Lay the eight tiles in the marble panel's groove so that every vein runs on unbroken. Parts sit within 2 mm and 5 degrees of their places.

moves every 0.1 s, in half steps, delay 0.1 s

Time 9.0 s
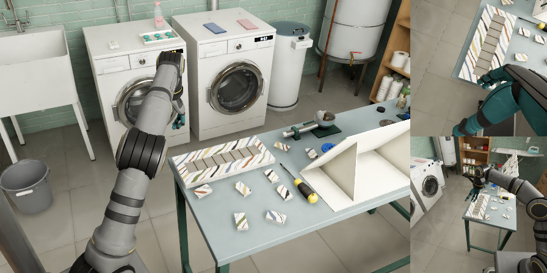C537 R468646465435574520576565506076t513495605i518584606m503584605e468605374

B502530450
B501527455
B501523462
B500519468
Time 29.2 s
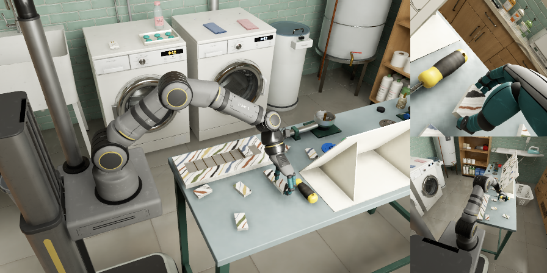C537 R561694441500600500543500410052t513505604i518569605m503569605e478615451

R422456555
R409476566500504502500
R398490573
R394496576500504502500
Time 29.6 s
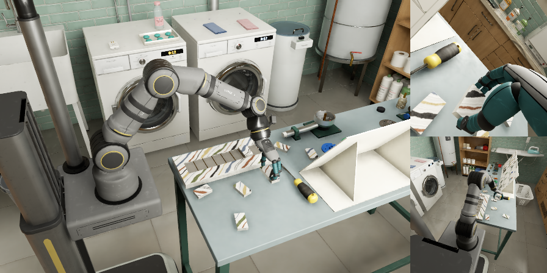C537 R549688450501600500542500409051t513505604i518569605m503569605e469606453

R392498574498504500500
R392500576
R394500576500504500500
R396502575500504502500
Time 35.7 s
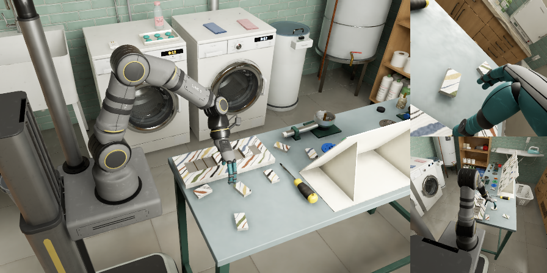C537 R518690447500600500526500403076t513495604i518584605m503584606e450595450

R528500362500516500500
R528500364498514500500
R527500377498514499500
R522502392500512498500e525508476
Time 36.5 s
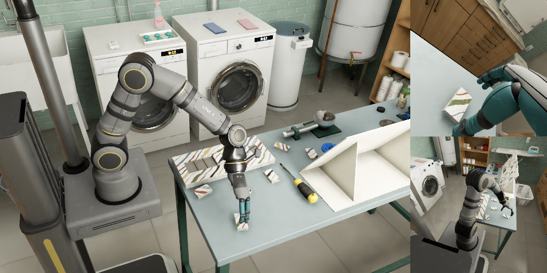C537 R525692412500600500512500401076t513495604i518584605m503584606e457597443

R503516493
hold
hold
hold
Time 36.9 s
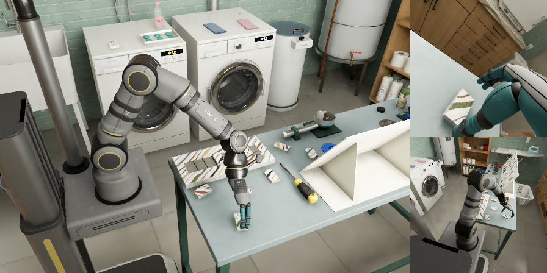C537 R525695410500600500511500401076t513495604i518584605m503584606e459598443

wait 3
R500500500
hold
hold
R500514500t500506500i500495500m500496500
R500530500
R500540500t500506500i500495500m500496500
R500540500t500505500i500495500m500495500
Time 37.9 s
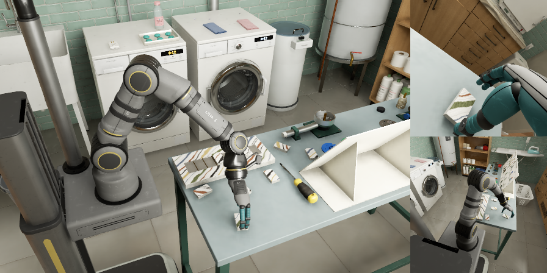C537 R525696410500600500511500401069t513499604i518580605m503581605e460599443

R500530500t500506500i500495500
R500520500t500506500i500495500m500495500
Rt500505500i500495500m500495500
Rt500505500i500495500m500495500
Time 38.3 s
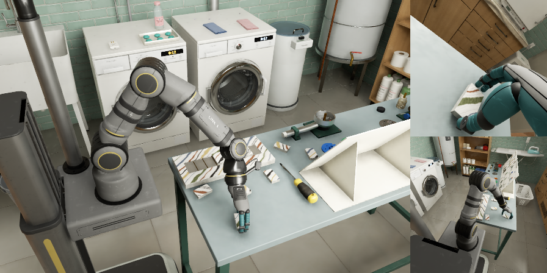C537 R525702411500600500511500401057t513505604i518574605m503576606e463601444

Rt499500500i500499500m500495500
Rm500495500
Rt500504500i500498500m500499500
Rt501510500i500495500m500499499
Rt501514499i499492500m500498499
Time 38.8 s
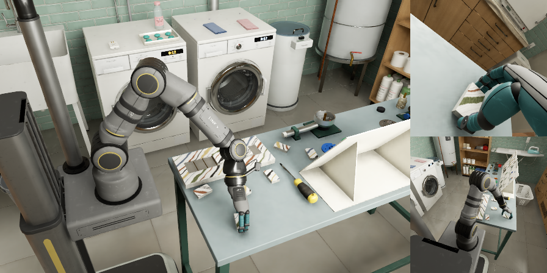C537 R525702411500600500511500401053t513506604i518572605m503572606e464601444

Ri499493500
Ri499492500m500496500
hold
R502492500
R502478500
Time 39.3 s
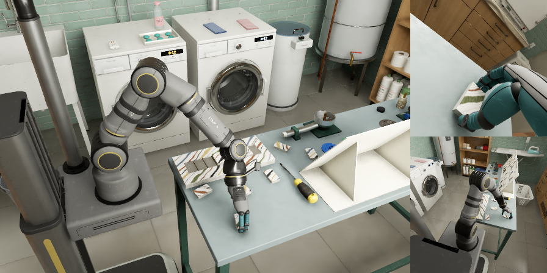C537 R525702411500600500511500401051t513508604i517572605m503572605e464601444

R499458506500498500500
R494442518
R486434538500496500500
R477434561500492500500
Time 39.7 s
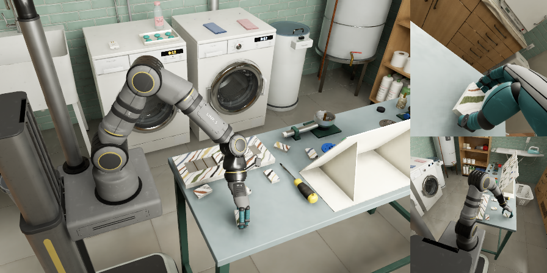C537 R525697411500600500512500401051t513508604i517572606m503572605e460599443

R468446583500490500500
R463466605500488500500
R458486619500486502500
R456496627500486502500
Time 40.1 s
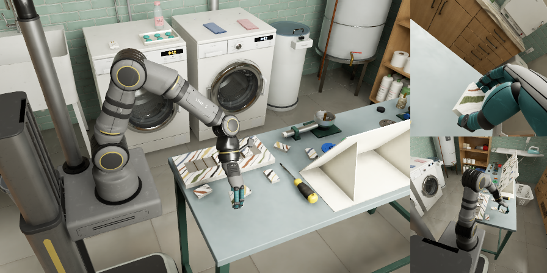C537 R521688423501600500517500401051t513508604i517572606m503572605e450595444

R454498630500484502500
R452500630500484500500
R452500630500484500500
R452500630500484500500
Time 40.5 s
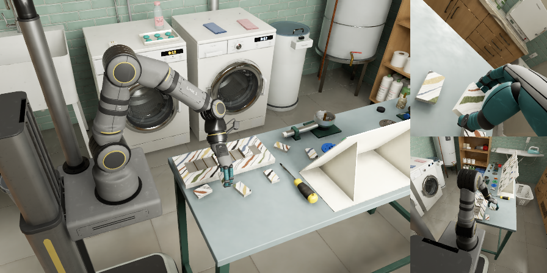C537 R513688444500600500525500403051t513508604i517572606m503572605e446593446

R457502623500486502500
R460508610500488502500
R467516590500490502500
R475528569502492501500t499511499i501492499
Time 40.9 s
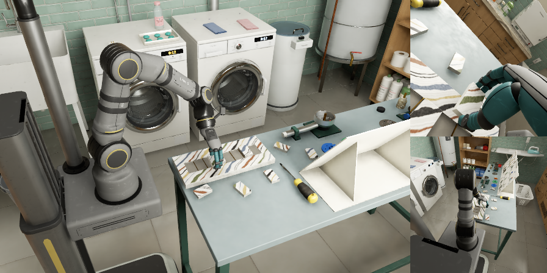C537 R506688464500600499533499406051t513508604i517572606m503572605e445594451

R484532545502494501500
R493528524
R498520509500498500500
hold
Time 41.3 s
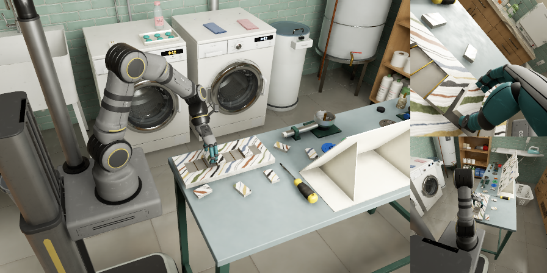C537 R502693474500600500537500407051t512508604i518571605m503572605e447596455

hold
Rt502512499i499493500
hold
hold
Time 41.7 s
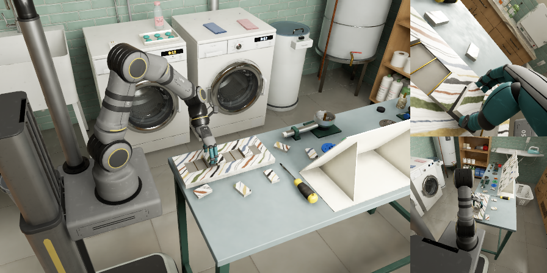C537 R502694474500600500537500407051t512508604i518571605m503572605e448596456

R502506500502502510500
R504512499502506518500
R504516499
R502516500500504510500
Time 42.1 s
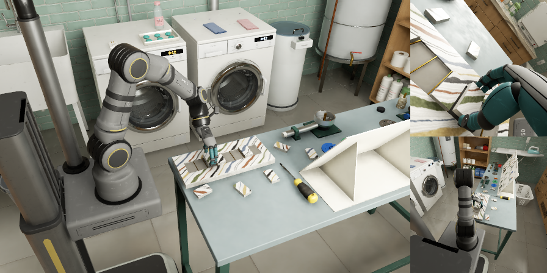C537 R502695474496600500536502407051t513508604i518572605m503572606e449597456

R501512498
R501508498500500502500
R503504497
hold
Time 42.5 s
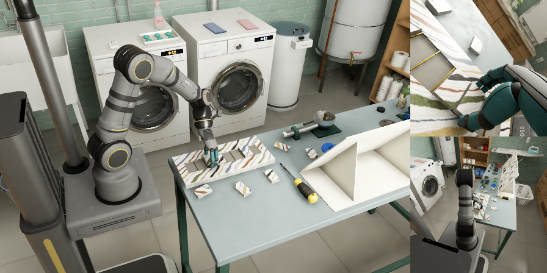C537 R502697474492600501535503406051t513508604i518572605m503572605e451598457

R502502500499500494500
R500502500497500488500
R500502500497500488500
hold
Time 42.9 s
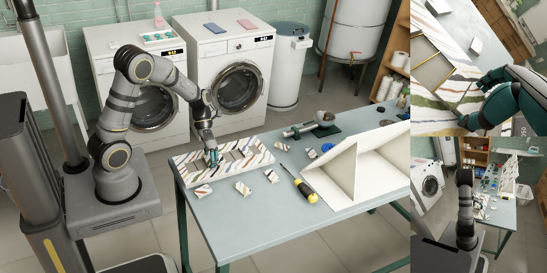C537 R503697474494600500535502406051t513508604i518572605m503572605e451598458

hold
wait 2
Rt501509500i500494500
Rt500503500i500498500m500499500
Rt500499500i500501500m500501500
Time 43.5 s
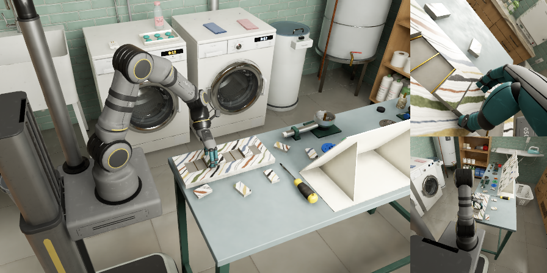C537 R503698474497600499535500406052t513507604i518572605m503572605e451598458

Rt500499500i500502500m500502500
Rt500499500i500502500m500503500
Rt500498500i500503500m500503500
Rt500494500i500505500m500506500
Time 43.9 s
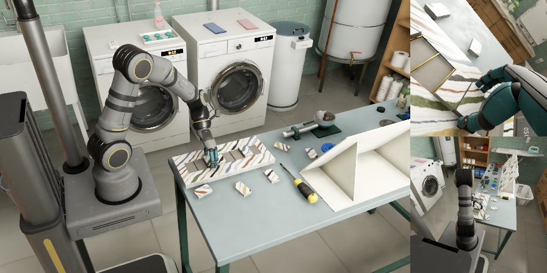C537 R503698474497600499535500406056t512506604i518574605m503574605e451598458

Rt500495500i500503500m500506500
Ri500502500m500506500
Rt500499500
Rm501502500
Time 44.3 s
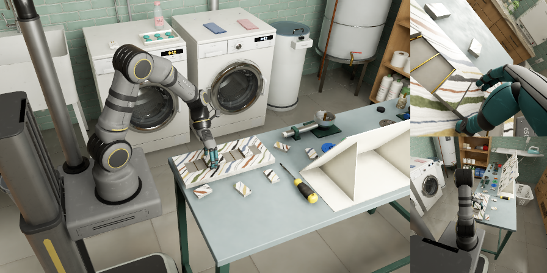C537 R503698474497600499535500406065t512501604i518577605m503580605e451598458

R501498498
R501496498m500499500
Rm500497500
Rm500496500
hold
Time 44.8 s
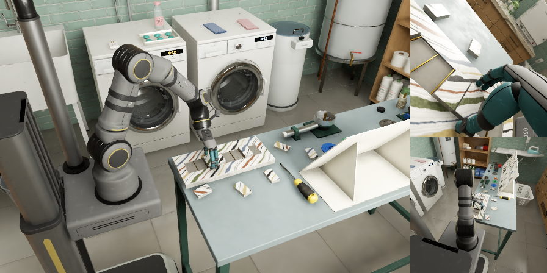C537 R503697474497600499535500406065t512500604i518578605m504580605e451598458

R500500500
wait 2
R500486500t500495500i500505500m500506500
R501472498500502500500i500506500
R500458490500510500500t500495500
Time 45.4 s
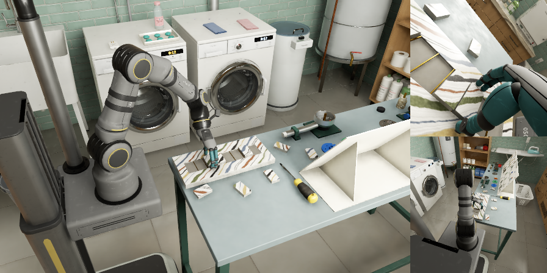C537 R502697474497600499535500406066t512500604i518579605m504578605e450597457

R497456478500524500500
R493468461500544498500
R491482443500564498500
R487492425500586498500
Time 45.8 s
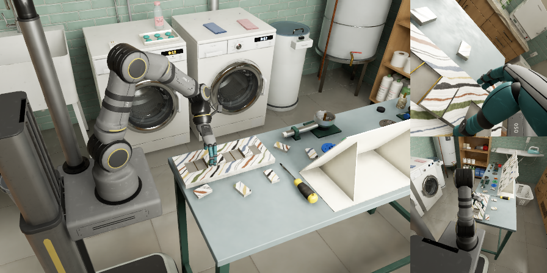C537 R502690471498600500524500403076t512495604i518584605m504583605e448596455

R484496411500602498500
R482498404500610498500
R481500402500612498500
R483500409498604500500
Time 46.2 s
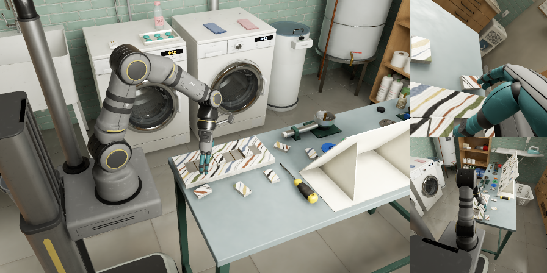C537 R500690458499600501473500404076t512495604i518584605m504583605e450596452

R484502422498592500500
R488512439498572500500
R492524455500552500500
R496528472500532500500
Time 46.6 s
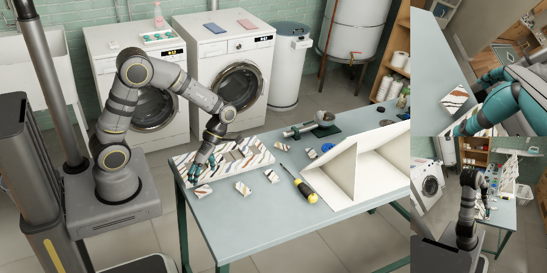C537 R497690445500600500427500432076t512495604i518584605m504583605e453597449

R499524486
R501516496
hold
hold
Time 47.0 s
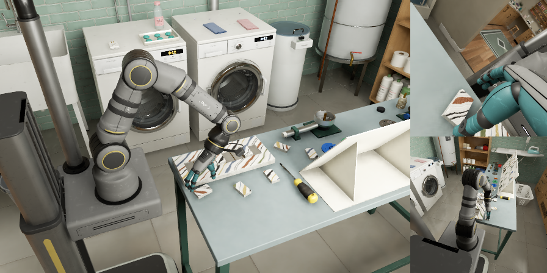C537 R496694442500600500418500442076t512495604i518584605m504583605e457598449

hold
hold
R500514500t500506500i500495500m500495500
R500530500
R500540500i500495500
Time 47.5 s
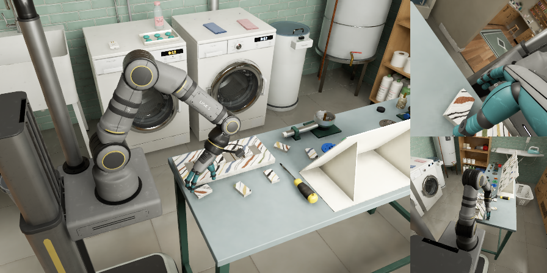C537 R496695442500600500418500442074t512496604i518583605m504583605e457598449

R500540500t500505500i500495500m500495500
R500530500t500505500i500495500m500495500
R500520500t500505500i500495500m500495500
Rt500505500i500495500m500495500
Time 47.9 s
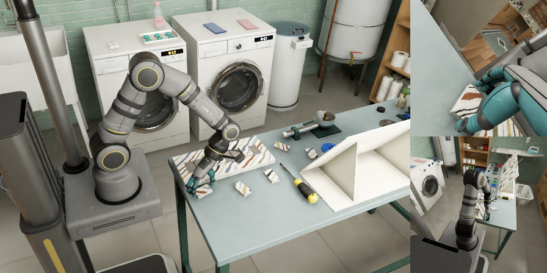C537 R496701442500600500418500442060t512503604i518575605m504576605e460600451

Rt500505500i500495500m500495500
Rt500505500i500495500m500495500
Rt500502500i500499500m500499500
Rt500506500i500497500m500499500
Rt501511500i500494500m500498500
Rt501512500
Rt501512499i500492499m500495499
hold
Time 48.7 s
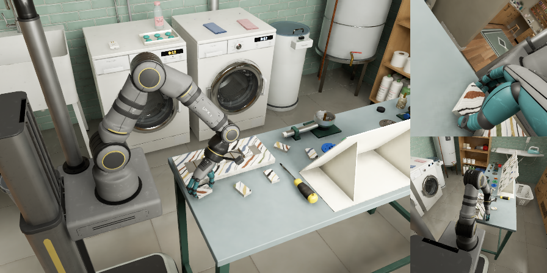C537 R496702442500600500418500442051t513507605i518571605m504572605e461601451

hold
R500484498i499493500
R502468500500498500500
R510448508500492500500
R521438520500484500500
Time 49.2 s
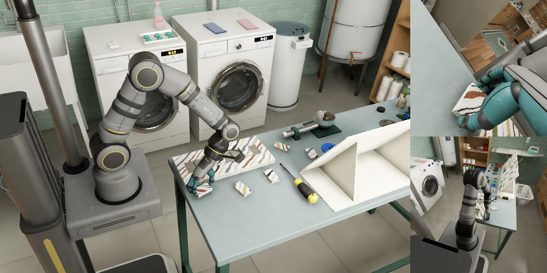C537 R496700442500600500419500442051t513507604i518571605m504571605e460600451

R540434538500470500500
R556438557500456500500
R573456576500442500500
R586476589500432500500e530524534
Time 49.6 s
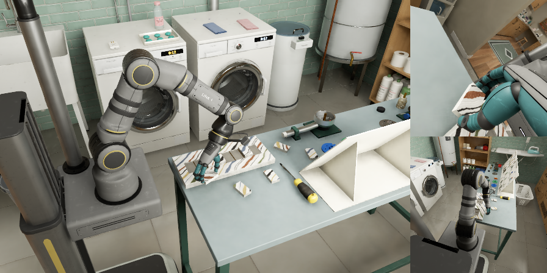C537 R503689448500600500430500429051t513507604i517571605m504571605e457598451

R594490597500426500500
R597498601500422500500
R600500602500420500500
R600502602500420498500t499512500
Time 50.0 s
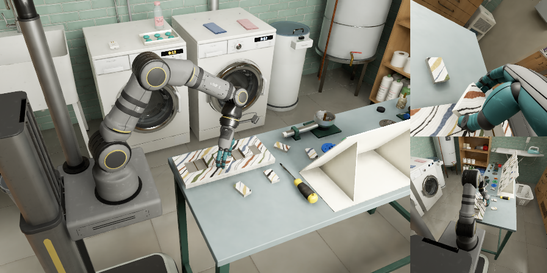C537 R518687464499600500464500407051t513507604i517571605m504571605e462603457

R600500602501420498500
R597502601501422498500
R589506592502428500500
R578512580500436500500
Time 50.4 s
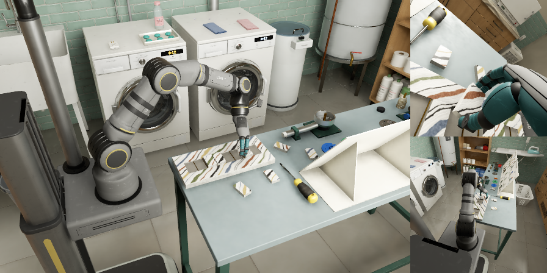C537 R533688480499600500507500400051t512507605i517571605m504571605e468611465

R563522561501450498500
R547530543501462498500
R529532526
R513526513
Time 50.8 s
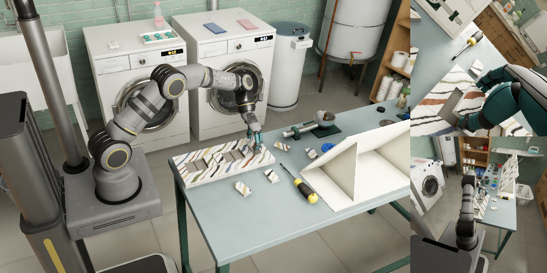C537 R543691490499600500534500406051t512507605i517571605m504571605e472618470

R505516503
hold
R501502498
hold
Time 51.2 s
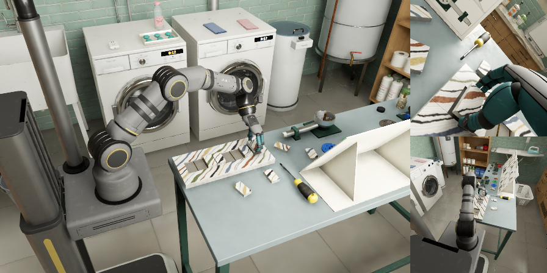C537 R544694491500600500537500407051t512507605i517571605m504571605e473620471

hold
Rt502512499i500493500m500496500
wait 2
R500498498
hold
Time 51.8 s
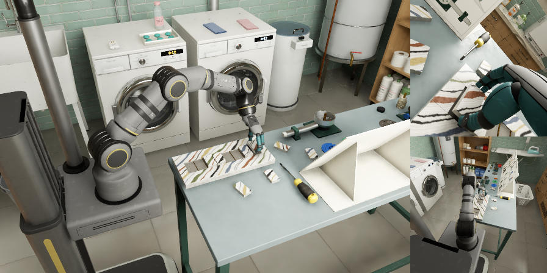C537 R544694491500600500537500407051t513507605i518571605m504572606e473620471

hold
R501504496506498499500
R499512496509496496500
R499514496509496496500
R500514498t499511499
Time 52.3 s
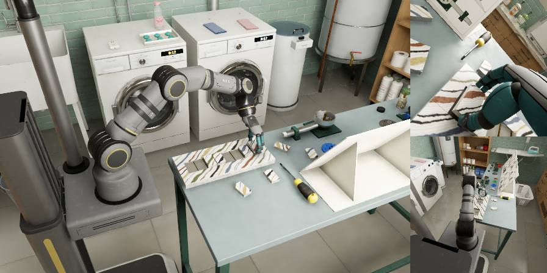C537 R544695491501600502538502407051t513507605i518571605m504572606e472619470

R500510498504500499500
R500508498
R499504496
R499502496500500500500
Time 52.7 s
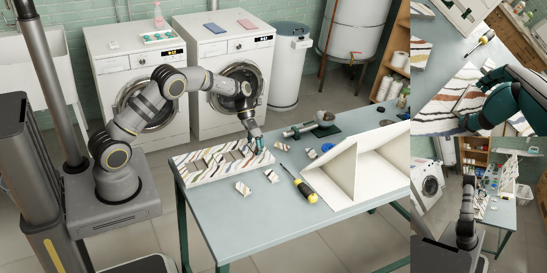C537 R544697491502600505538504408051t512507604i518571605m504572606e472618469

R501502498495500503500
R502502500489500507500
R502502500489500507500
hold
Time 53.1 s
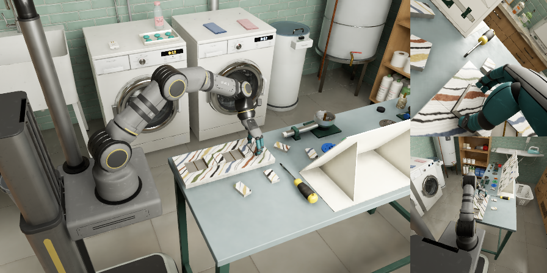C537 R544697491501600503538502408051t512507604i518571606m504571606e473619470

hold
R500500498
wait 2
Rt500506500i500496500m500498500
Rt499500500i500499500m500499500
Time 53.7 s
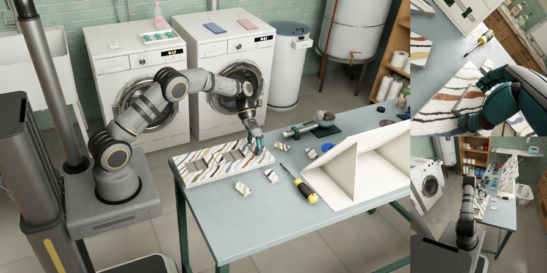C537 R544697491499600500538500408051t512507604i518571606m504571606e473621471

Rt500499500i500501500m500501500
Rt500499500i500502500m500502500
Rt500498500i500503500m500503500
Rt500498500i500503500m500504500
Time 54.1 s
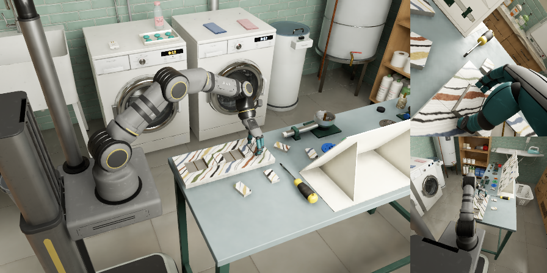C537 R544697491499600500538500408054t513505604i518572606m504572606e473621471

Rt500496500i500504500m500507500
hold
Rt500498500m500505500
Ri500501500
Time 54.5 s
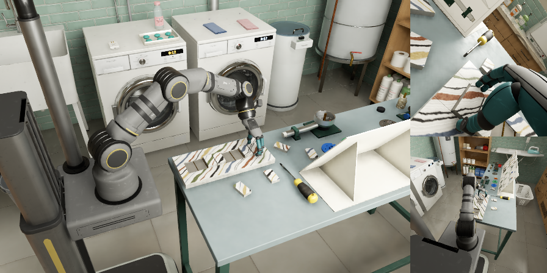C537 R544697491499600500538500408063t512502604i518576606m504578606e473621471

hold
hold
R500486498t500494500i500507500m499507499
R501472496m499508499
R505458487m500504500
